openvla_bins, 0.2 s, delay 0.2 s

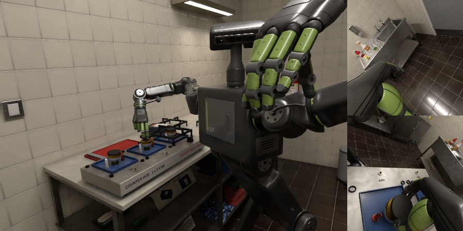R -145 102 1181, 7 98 21, 13 20 -97, 52, tips 15 12 125, 24 80 125, 6 80 125, -10 42 56, -22 42 51. L 149 -28 312, 6 98 21, 88 -15 44, 96, tips 15 12 123, 21 -106 124, 4 -106 125, -13 -107 122, -28 -104 102. Base. Camera 1350, -6 -98 -21

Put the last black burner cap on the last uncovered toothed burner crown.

128 130 129 128 128 128 101 128 128 128 128 128 128 128 128 128 128 128 128 128 128 128 128 128 128 128 128 128 255 128 128 128 128 128 128 128 128 128 128 128 128 128 128 128 128 128 128
